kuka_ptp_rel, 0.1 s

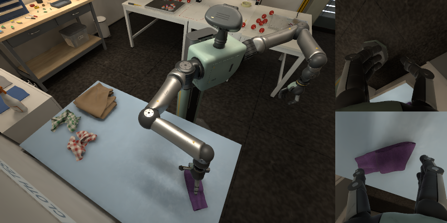R joints 86 64 -91 98 -84 -6 -26, 516 -411 897, 6 -4 -100, -86 50 -7, 126, tips 0 -75 146, 23 72 148, 0 78 147, -23 72 148. L joints 146 73 -144 121 -84 12 -62, 406 420 994, 0 0 -100, 97 -23 0, 43, tips 0 31 145, 23 -30 146, 0 -30 147, -23 -30 147. Torso joints 728. Base. Camera 649 -659 1824, -53 29 -80, 48 88 0

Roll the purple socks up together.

R: PTP_REL {A1 -0.09, A2 -0.01, A3 0.00, A4 -0.03, A5 0.08, A6 -0.05, A7 -0.02}
R: SET_middle({middle_x 0.0, middle_y 1.5, middle_z -0.6})
L: GRIP(44.1)
